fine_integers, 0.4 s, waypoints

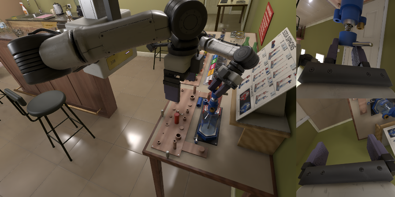R 567 -253 485, 0 0 -100, 0 100 0, 94. L 611 8 298, -41 -57 -71, 82 -58 -1, 34. Base. Camera 712 -587 751, -48 60 -65, 83 55 -10
56703,-25320,48506,13,31416,11,9400,61130,814,29812,23305,12101,-9636,3359,0,0,0

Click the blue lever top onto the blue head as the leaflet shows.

56710,-25327,48515,14,31415,9,9400,61032,853,28749,23424,12009,-9664,2358,1,7,2
